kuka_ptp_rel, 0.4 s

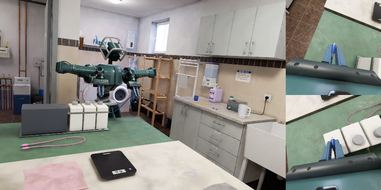R joints 111 63 -103 124 -118 81 78, 497 -283 1115, 62 -18 -76, -26 -97 1, 12. L joints 103 14 -95 92 -116 79 82, 564 -9 1114, 63 -2 -77, -1 -100 1, 13. Torso joints 442. Base. Camera 1840 -887 1405, -79 58 -18, 57 81 10

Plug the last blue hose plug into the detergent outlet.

R: PTP_REL {A1 0.04, A2 -0.09, A3 0.02, A4 0.06, A5 0.01, A6 0.11, A7 0.10}
R: GRIP(0.0)
L: PTP_REL {A1 0.02, A2 0.13, A3 0.01, A4 0.16, A5 -0.01, A6 -0.01, A7 0.04}
L: GRIP(0.0)
SET_base({forward -28.7, left -54.5, turn_left -6.09})
